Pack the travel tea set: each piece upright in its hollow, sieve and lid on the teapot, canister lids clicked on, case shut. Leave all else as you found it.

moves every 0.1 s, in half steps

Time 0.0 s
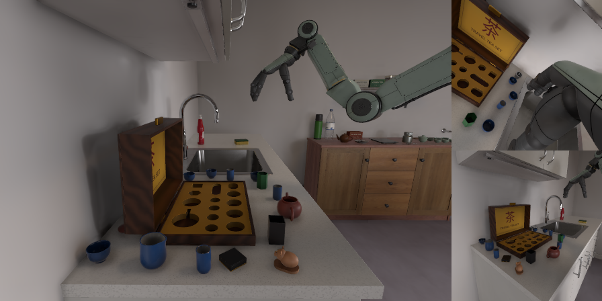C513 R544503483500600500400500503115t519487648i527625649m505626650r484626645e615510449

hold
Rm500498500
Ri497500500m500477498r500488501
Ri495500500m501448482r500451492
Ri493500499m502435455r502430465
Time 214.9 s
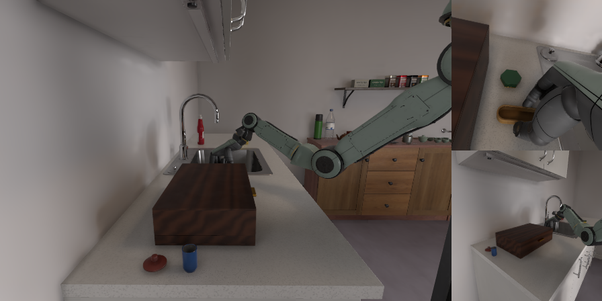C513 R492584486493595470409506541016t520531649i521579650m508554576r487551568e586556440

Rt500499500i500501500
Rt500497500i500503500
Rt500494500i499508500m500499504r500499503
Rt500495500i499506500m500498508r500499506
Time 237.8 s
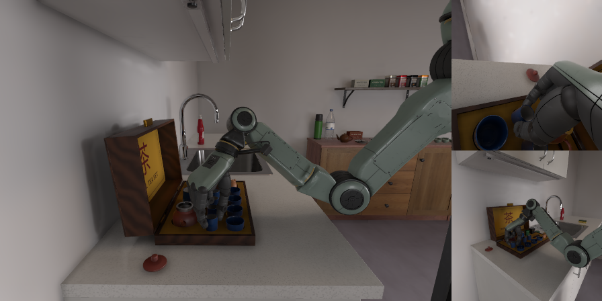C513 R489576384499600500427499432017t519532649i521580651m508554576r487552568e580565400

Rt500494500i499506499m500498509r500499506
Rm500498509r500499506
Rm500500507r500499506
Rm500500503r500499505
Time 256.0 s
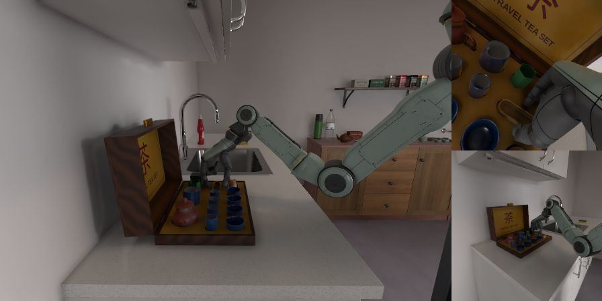C513 R489577448504600498400504501023t519527649i520586650m508553586r487548579e583563421

R500472500m500500502
R500460500m500500502
R495438506
R488426519t500498500i500501500
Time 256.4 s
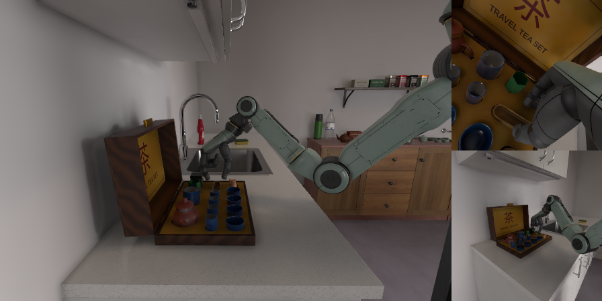C513 R489568449504600499400504501023t519527649i520586650m508553589r487548579e579560423

R472440547500502502500t500495500i500504500
R458466572t500492500i500508499
R449486585500500504500t500491500i500509499m500500501
R447498587t500493500i500507500
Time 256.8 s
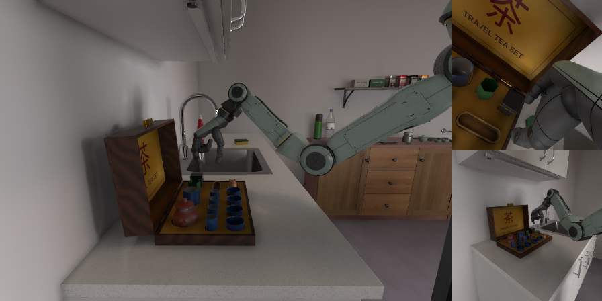C513 R480559462503600498400503501034t519520649i520593650m508553589r487548579e571548432

R449516585502502504500
R454532576505502506500
R467556555
R481572532
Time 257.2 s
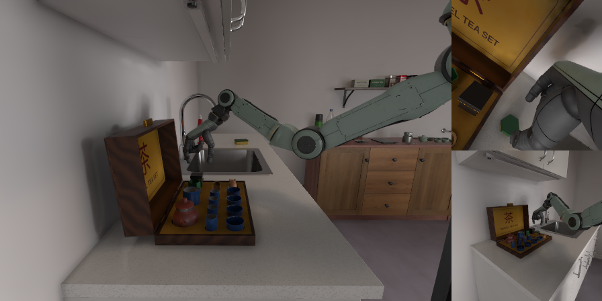C513 R471565478501600499400501502040t519516649i520597650m508553590r487548579e568538439

R491566513
R498546504
R502524500
hold
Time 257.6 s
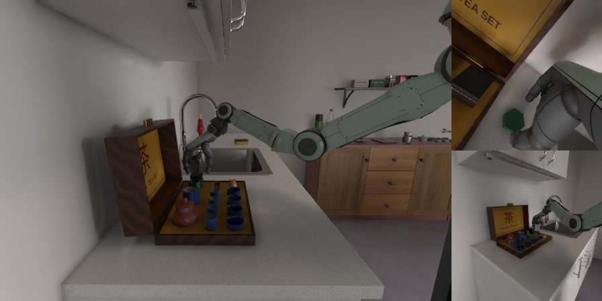C513 R470576480500600500400500502040t519516649i520597650m508553590r487548579e569540439

hold
hold
R498510500500502500500
R498522500
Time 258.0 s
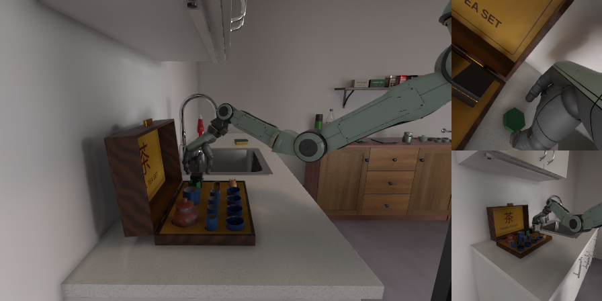C513 R469577480500600500400500503040t519516649i520597650m508553590r487548579e569541439

R500530500
R500532500
R500526500
R500518500
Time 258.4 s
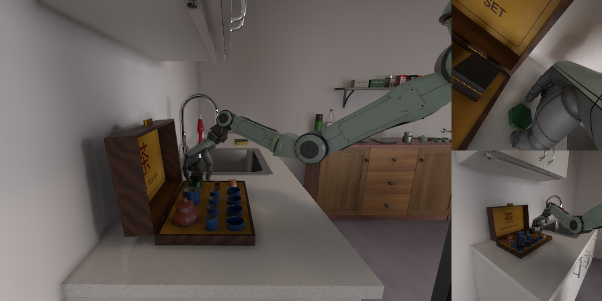C513 R469583480500600500400500503040t519516649i520597650m508553590r487548579e570542438

R500510500
hold
hold
Rt500505500i499497500
Rt500508500i499493500
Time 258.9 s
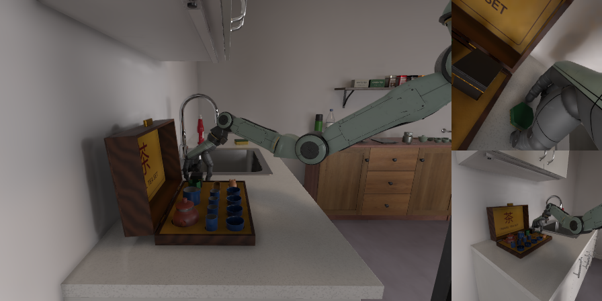C513 R469584480500600500400500503039t519517649i520596650m508553590r487548579e570543438

Rt500511500i500490500
Rt500511500i501489500
Rt500510500i501488500
Rt500505500i500496500
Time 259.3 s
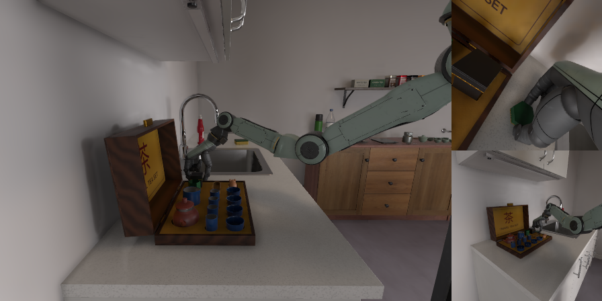C513 R469584480500600500400500503023t519528649i520587651m508553590r487548579e570543438

Rt501503499i501493498m500500499r500500499
Rt502510497i502486496m500499496r500500496
Rt502516496i503481495
Ri502483496m500500496r500500496
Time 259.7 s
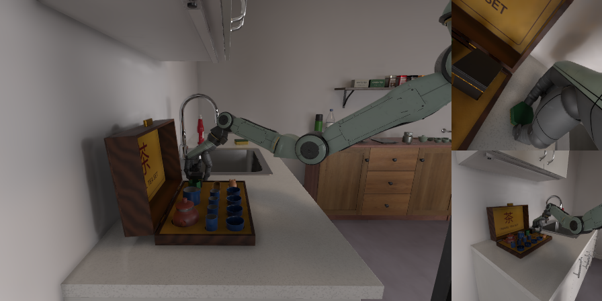C513 R469584480500600500400500503022t520527648i520584649m508552587r487548576e570543438

Rt501519496i502482496m500500496r500500497
Rm500500496r500500497
Rm500500496r500500497
Rm500500496r500501497
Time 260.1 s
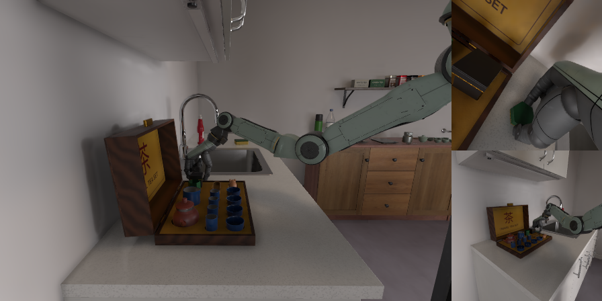C513 R469584480500600500400500503021t519528649i520584650m508552582r487549573e570543438

hold
R500490500m500500496r500501497
R500474500
R502450498
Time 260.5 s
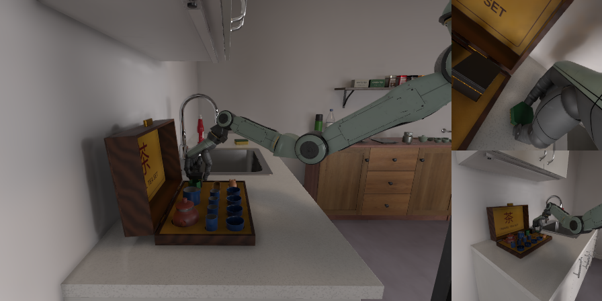C513 R469582480500600500400500503021t519528649i520584650m508553577r487550569e570542438

R503426494500502500500m500502498r500502498
R508416481500506500500
R519420460498512500500
R529434441498516500500
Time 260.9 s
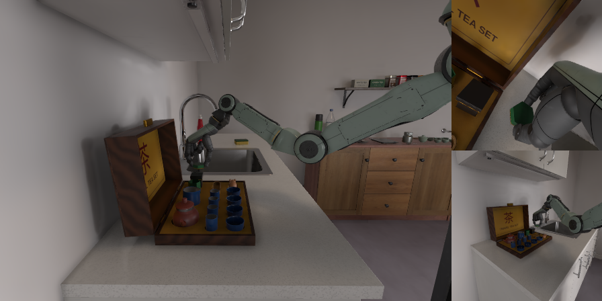C513 R472565476499600500400499508022t519528649i520584650m508554575r487552567e569543437

R536450425500520498500
R535464417500524496500
R524468410498528498500
R506470407498532498500
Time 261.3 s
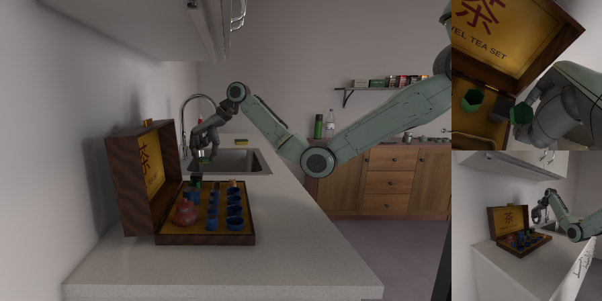C513 R479555459499600500403499526022t519528649i520584650m508555575r487552567e571551426

R480474409498534496500
R463490421498532496500
R462524437500526498500
R472548458500518500500
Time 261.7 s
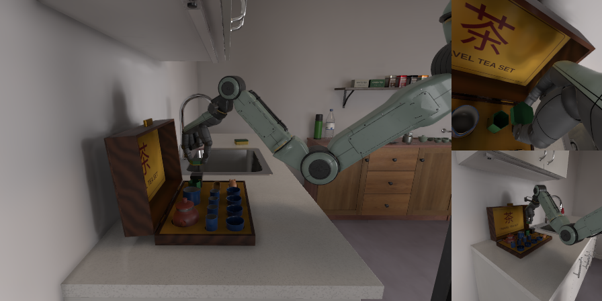C513 R473554442500600499412501548022t519528649i520584650m508555575r487552567e566551413

R488548481500508500500
R498532496500502500500
R500516500
Rt503519495
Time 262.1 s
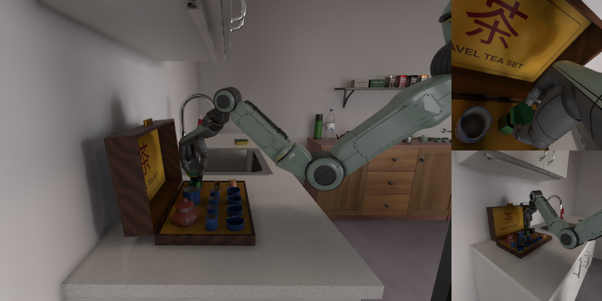C513 R471562439500600499414501552022t519528649i520584650m508555575r487552567e568553411

hold
hold
R506504497505500508500
R510510495508500517500
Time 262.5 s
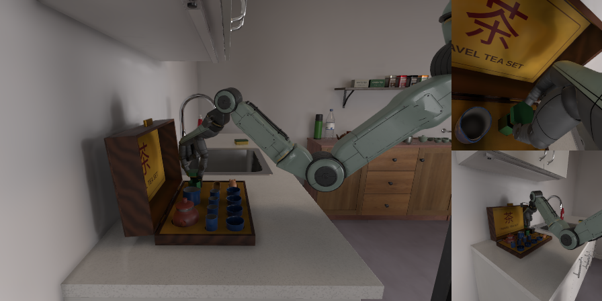C513 R471562439498600500414498552022t520528648i520584650m508555575r487552567e569555410

R511514493510500521500
R512514495512502523500
R510514495510502519500
R506514497505500514500
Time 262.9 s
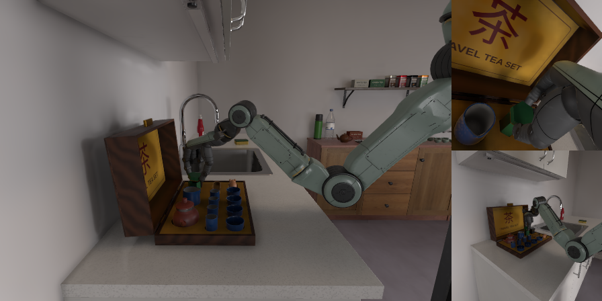C513 R473565438482598508416481551022t520528648i520584650m508555575r487552567e579564406

R502512498t501518496
R502512500
hold
R500502500
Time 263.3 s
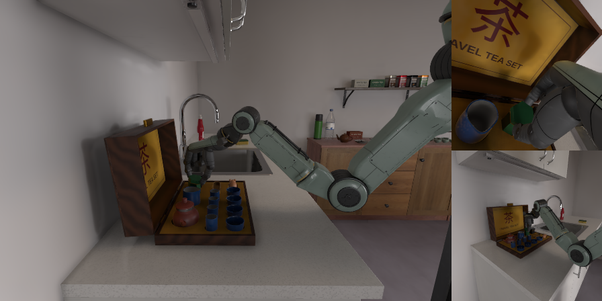C513 R473567438479597508417478551022t520528648i520584650m508555575r487552567e582566406

R496500500
R494500503
R494500505
R494500505
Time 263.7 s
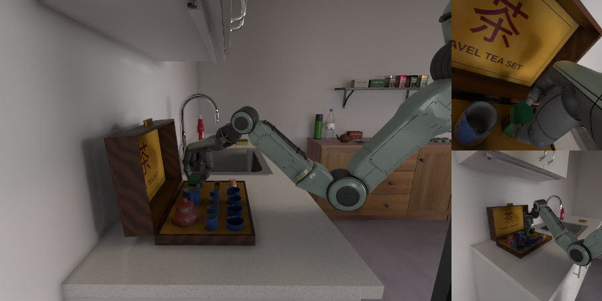C513 R472567439479597508417478551022t520528648i520584650m508555575r487552567e581566406

R494500503498500496500
R496500502495500490500
R496500502495500488500
R496502502493500489500
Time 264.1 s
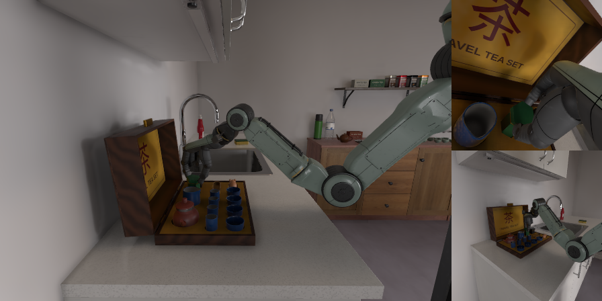C513 R471568439485599506416484551022t520528648i520584650m508555575r487552567e578563407

R498502502493500489500
R498500502493500491500
R496502502493500491500
R496504502493500489500t500518496i503482496
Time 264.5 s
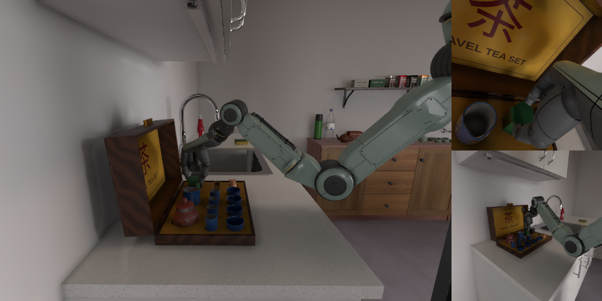C513 R471568439493600500415494552022t520528648i520584650m508555575r487552567e574559409

R498504500493500489500
R498502500495500490500
R500502500497500494500
hold
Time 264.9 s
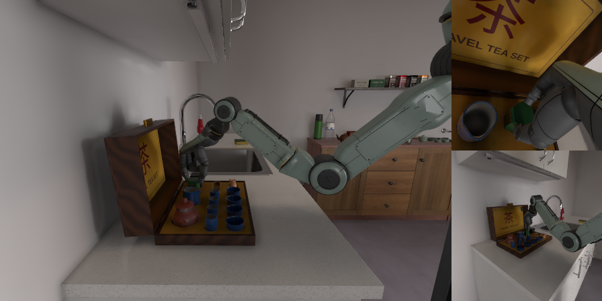C513 R471569439500600497415502552022t519528648i520584650m508555575r487552567e570556411

hold
hold
R500506500t503526493i504473492
R502514498t503529492i504471491
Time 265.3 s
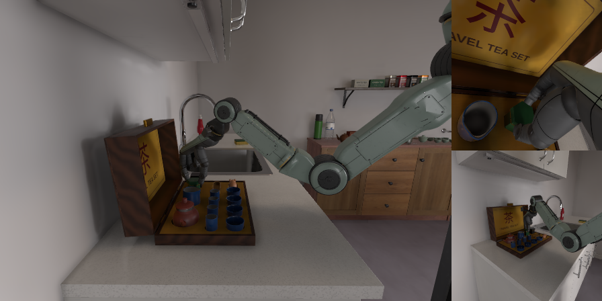C513 R471570439500600496415502552022t519528648i520584650m508555575r487552567e571556411

R502518498t503530491i504470491
R502522500
R502530500i505470491
R500536500
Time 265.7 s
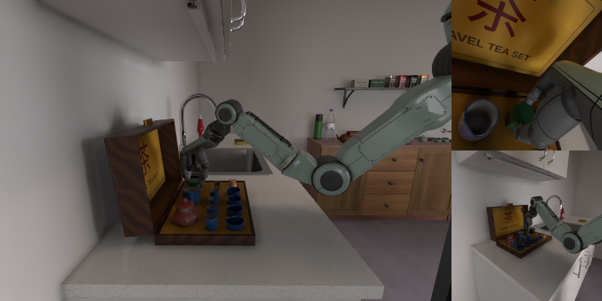C513 R471571439498600497415500552021t519529648i520584650m508555575r487552567e572557410

R500544500i505469490
R500548500
R500548500
hold
hold
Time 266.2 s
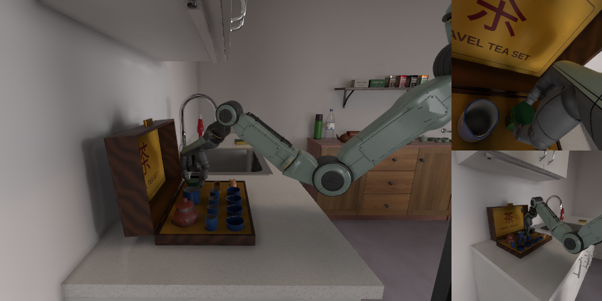C513 R471571439498600497415499552021t519528648i520583649m508555575r487552567e572557410

R502524498
R502504498t502523495i503477494
R500502500t501508499i501492499
Rt500500499i500501500
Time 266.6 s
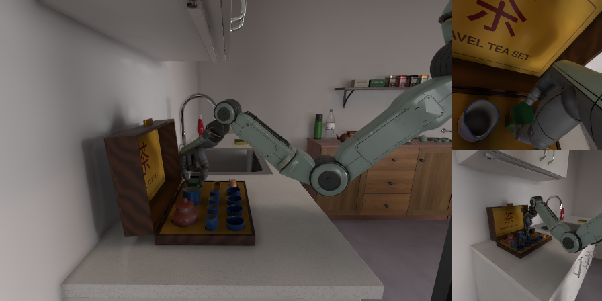C513 R471571439500600497415502552023t519527648i520583650m508555575r487552567e571557410

Rt500500499
hold
R500504500t500499500i500500499
Rt500498500i500502500
